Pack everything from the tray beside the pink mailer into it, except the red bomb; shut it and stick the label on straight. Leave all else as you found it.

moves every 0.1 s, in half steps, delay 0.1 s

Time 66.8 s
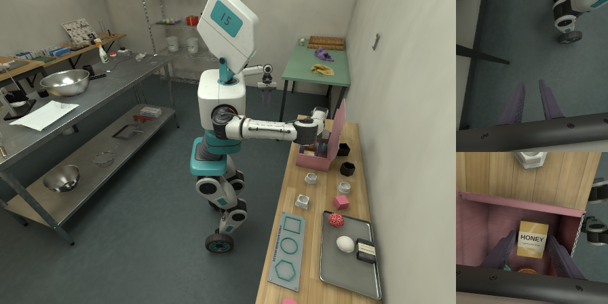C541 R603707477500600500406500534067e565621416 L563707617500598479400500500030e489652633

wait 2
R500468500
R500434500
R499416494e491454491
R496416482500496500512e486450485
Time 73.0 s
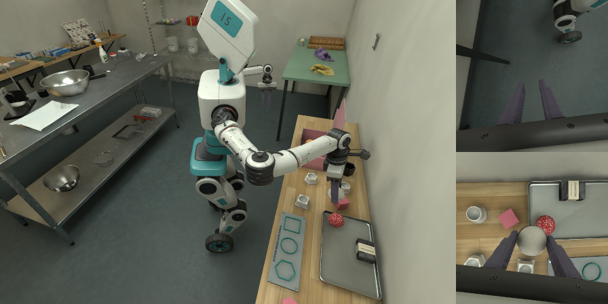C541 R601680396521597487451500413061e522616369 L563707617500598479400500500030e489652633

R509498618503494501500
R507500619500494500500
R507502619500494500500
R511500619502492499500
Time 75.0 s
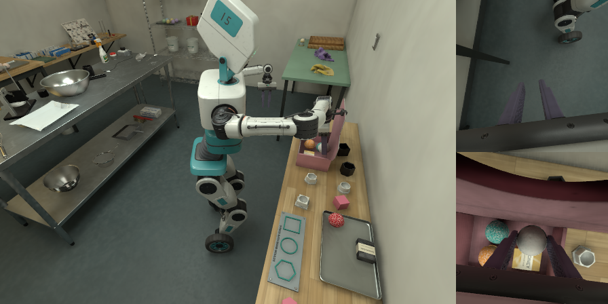C541 R619692471523597492466500406061e563614415 L563707617500598479400500499030e489651633

R500552500
R498534501
R498520501500500500513
R500508500
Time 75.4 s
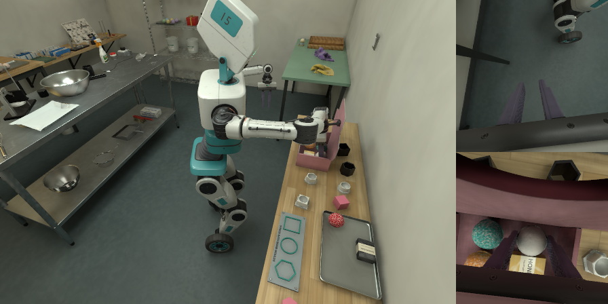C541 R619705471523597492465500406061e565620416 L563707617500598479400500499030e489651633

hold
hold
hold
hold
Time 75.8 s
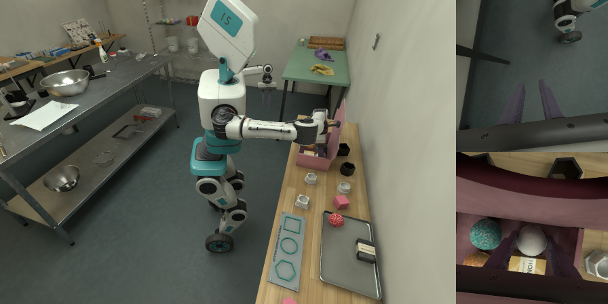C541 R619706471523597492465500406061e565621416 L563707617500598479400500500030e489651633

hold
hold
hold
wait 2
R500468500
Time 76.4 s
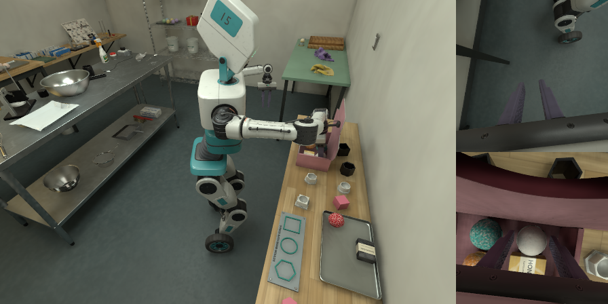C541 R619706471523597492465500406074e565621416 L563707617500598479400500500030e489651633

R499434498
R497416495
R495418485500500500518
R489440463
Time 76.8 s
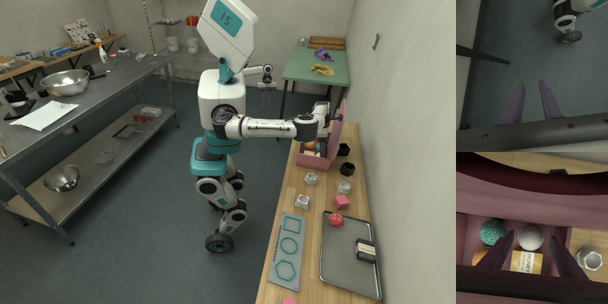C541 R618694471523597492465500406074e563615414 L563707617500598479400500500030e489651633

R479468439e471476445
R471490412499500498500
R466500394
R465504386497500499500
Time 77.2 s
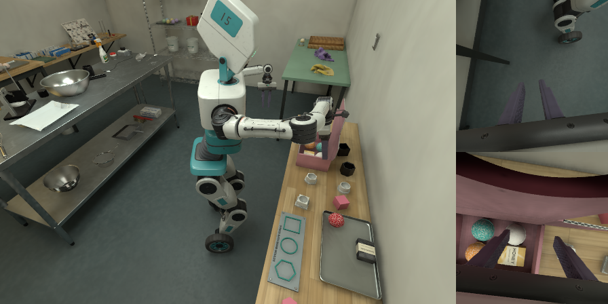C541 R614685458524597492465501406092e557610401 L563707617500598479400500500030e489652633

R466504385497500499500
R473504384499502498500
R480502381498502496500
R488500379495502494500e421514438
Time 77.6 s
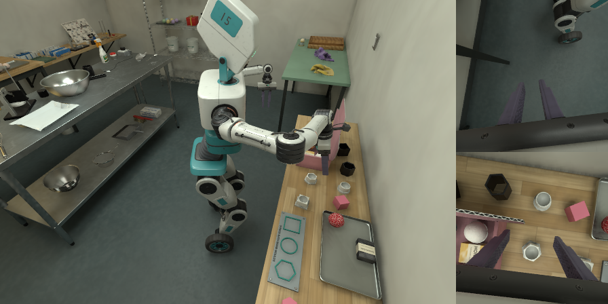C541 R606686429526596491465501406092e536614378 L563707617500598479400500499030e489652633

R497498379494502492500e424512450
R508496380496502491500
R515498379496502491500
R517500380495502489500
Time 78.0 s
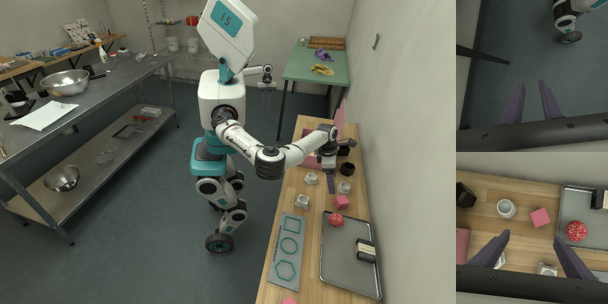C541 R607686402532594488464501407092e521618368 L563707617500598479400500499030e489652633

R517500380495502489500
R515504379496504491500
R512508378496504491500
R510514379496502491500
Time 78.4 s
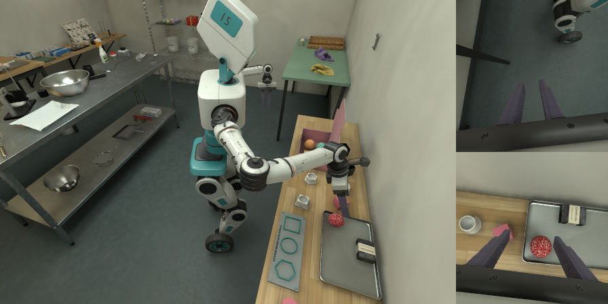C541 R610686378538591485463501407092e513622365 L563707617500598479400500499030e489652633

R508516385496500493500
R507512405496500495500
R503510429496502495500
R502506463
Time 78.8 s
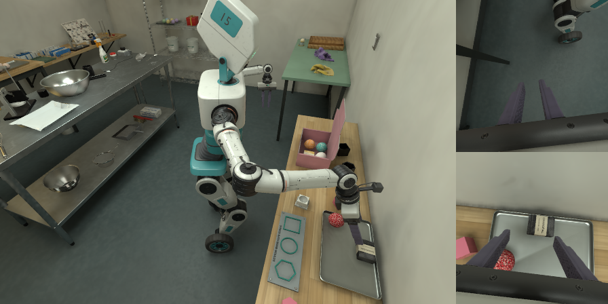C541 R611689354542589483462500407092e508624363 L563707617500598479400500499030e489652633

hold
hold
hold
hold
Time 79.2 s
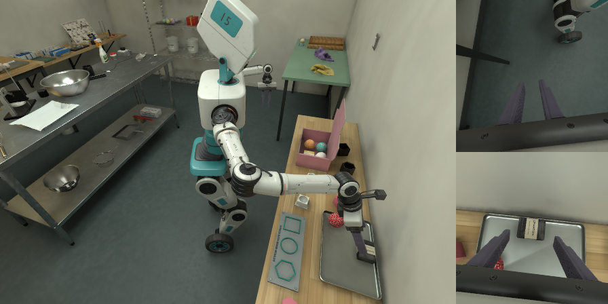C541 R612690349543588482462500408092e507625363 L563707617500598479400500499030e489652633

R500500500
R507514496e509492505
R521538492500498500500
R528554489
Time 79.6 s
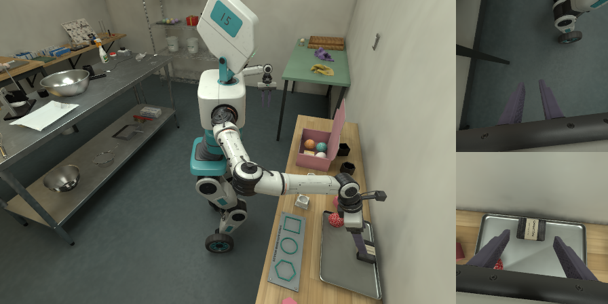C541 R614694348544588482462500407092e510624364 L563707617500598479400500500030e489651633

R528562489
R524550490500498500500
R516534492
R509516496
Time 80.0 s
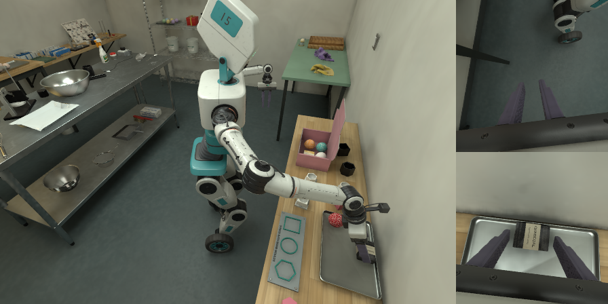C541 R619705346543588483463500407092e518625366 L563707617500598479400500500030e489652633

hold
R500500500
R500500500500500500480
hold
hold
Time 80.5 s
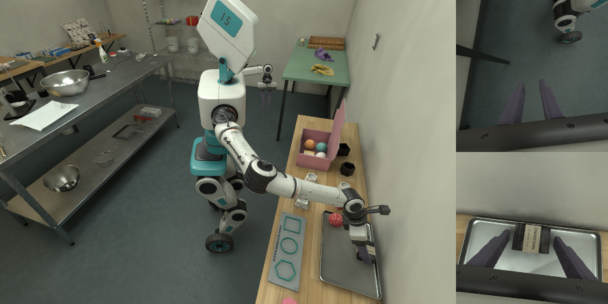C541 R619705346543588483463500407091e518625366 L563707617500598479400500500030e489652633

hold
hold
hold
R483470506500500500494
R469438513
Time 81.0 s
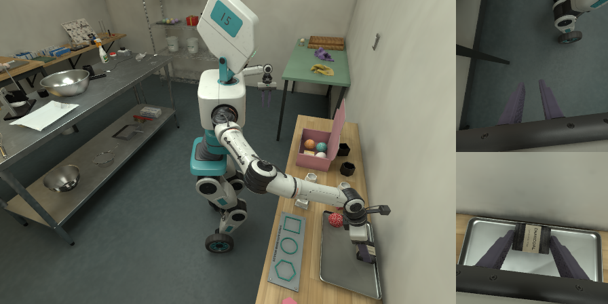C541 R618703346543588482463500407075e516625366 L563707617500598479400499499030e489652633

R459410520
R453402527
R458418547
R469444569
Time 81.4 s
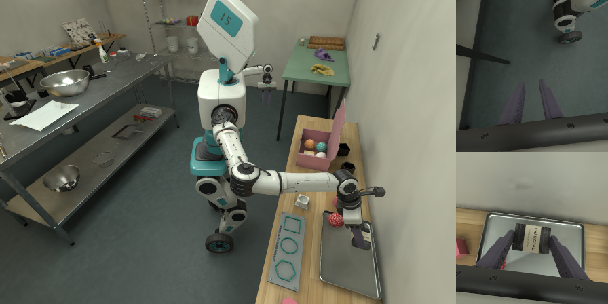C541 R610686351544588482463500407075e506624363 L563707617500598479400500500030e489652633

R481470594
R489486614
R490496625
R491500627e533482508
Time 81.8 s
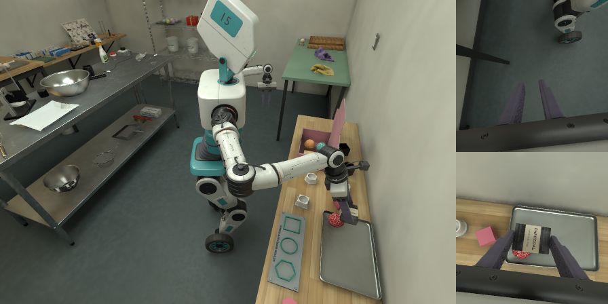C541 R605680373544588482463499407075e504624363 L563707617500598479400500499030e489652633

R490500625e546476513
R487500624e553474517
R485504625
R487504624
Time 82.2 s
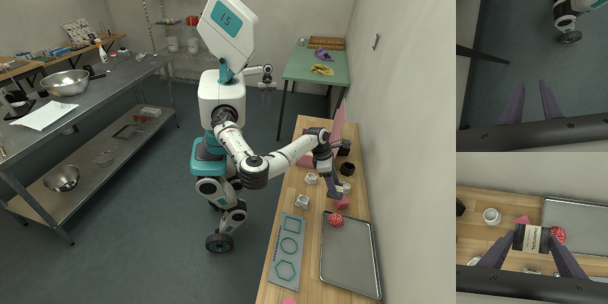C541 R603680401544588482463499407075e513619365 L563707617500598479400500500030e489652633

R487504624502498499500
R490504625
R494504625e591470564
R501500626501498502500e594470579
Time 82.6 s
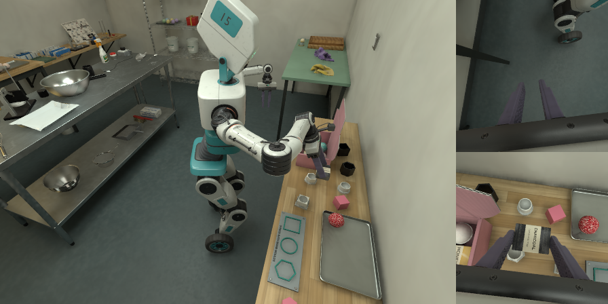C541 R600681429544588482464500407075e531614374 L563707617500598479400500500030e489652633

R505498624e589478588
R508500625e582484596
R509498624502498499500e571484605
R509498623
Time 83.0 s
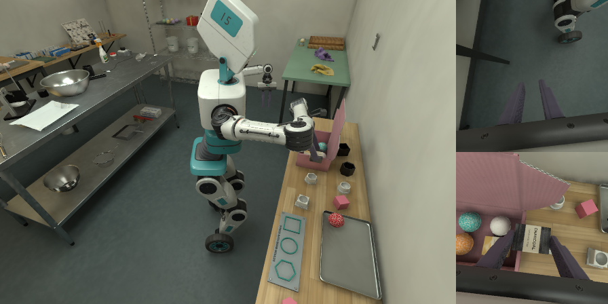C541 R602681457543588482464499407075e551609394 L563707617500598479400500500030e489651633

R508496603
R505498575502498499500
R504500540
R502500513
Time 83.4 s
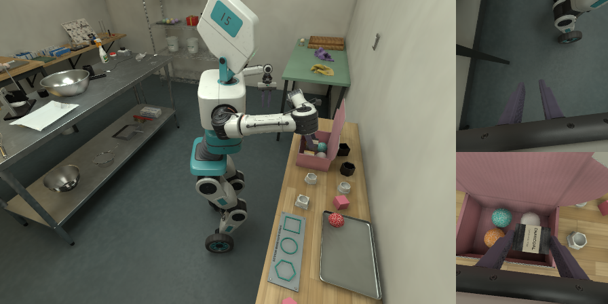C541 R603681477544588483465500406075e562607416 L563707617500598479400500500030e489652633

hold
hold
R500532500500500500490
R500564500
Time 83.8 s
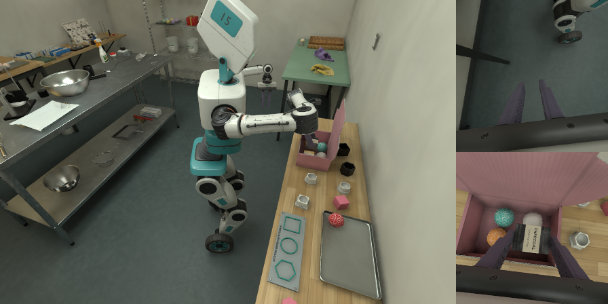C541 R603682477544588484465500406075e562607415 L563707617500598479400500500030e489652633

R502570499
R500560500
R499542498
R500526500500498500512
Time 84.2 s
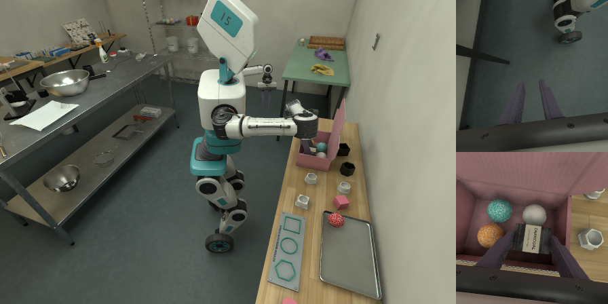C541 R603696477544588484465500406075e564615417 L563707617500598479400500499030e489652633

R500510500
R498502501500500500500
hold
hold
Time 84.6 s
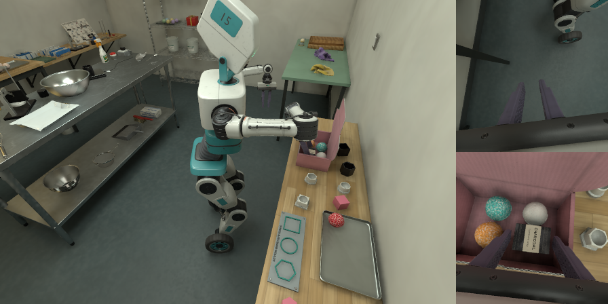C541 R603698477544588484466500406087e565617417 L563707617500598479400500500030e489652633

hold
R499470498 L520474490
R499440498500502500460 L535450481
R496440493504504503460 L535446481e534436515
R489456487507508505460 L531454485e531448509
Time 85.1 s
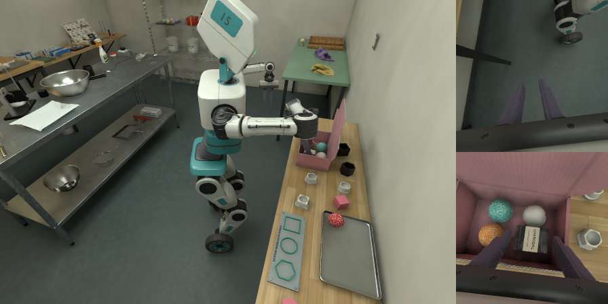C541 R603692477544588484465500406087e564613416 L567702615500598479400499500030e493646635

R489460486510510506460 L529458486e531484500
R489462486510510506468 L531458485
R481458478514516511500 L536452482
R467452465525526519500 L546436475
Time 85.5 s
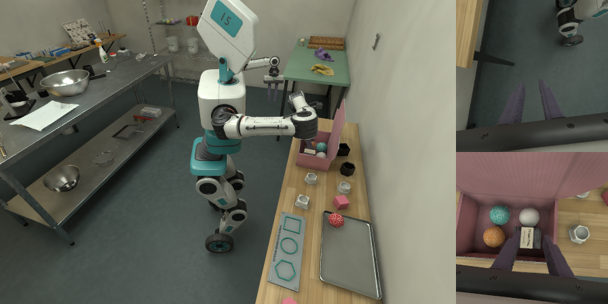C541 R601682474539591487459505409047e561609410 L574692611500598479400499499030e501642635

R459446453532534524500 L550426471
R459448453534534524500 L552424470e576486478
R459450458534534524500 L551428473e559450489
R460450459535536525500 L550426475e553434490
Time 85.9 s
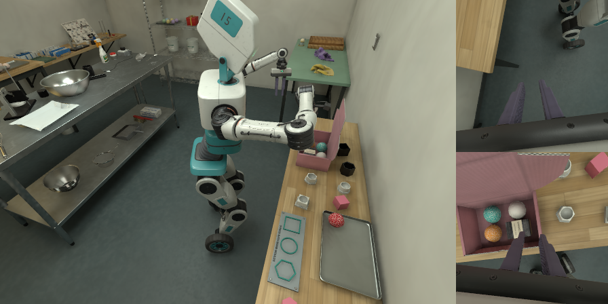C541 R593671465523597501438516423030e551609394 L584677605499598479400499500030e518645630

R461446457535536525500 L551424473e555428484
R460444455535538527500e432508438 L553422472e551428477
R457438452539542530500 L549430476
R453430449542544531500 L540442481
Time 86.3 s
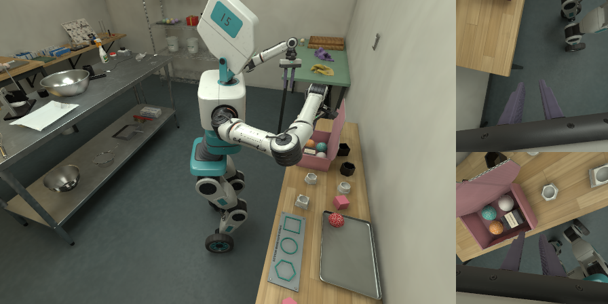C541 R583657454506596528413519454030e533612376 L597658599499598479400499500030e534627624

R453428445543544533500 L522468487e516460488
R456428446542542531500 L508488494501500497500
R460438455535536525500 L501500502
R470450466528526520500
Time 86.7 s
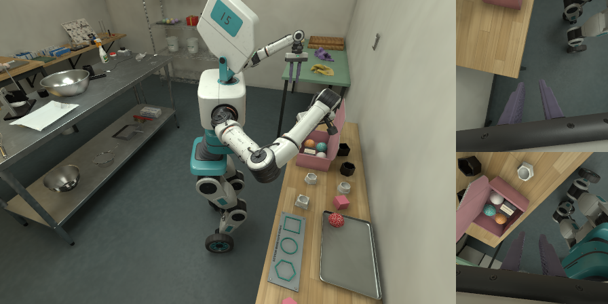C541 R572641442500582557401507490030e514617366 L601653597500598480400500500030e536622623

R486472480514514511500
R496492493504504505500
hold
hold
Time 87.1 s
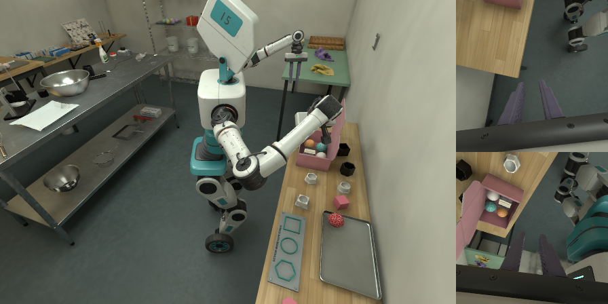C541 R569636439500576565400500499030e510618364 L601653597500598479400500500030e536622623

hold
hold
B500500497
B500500485
B500500469
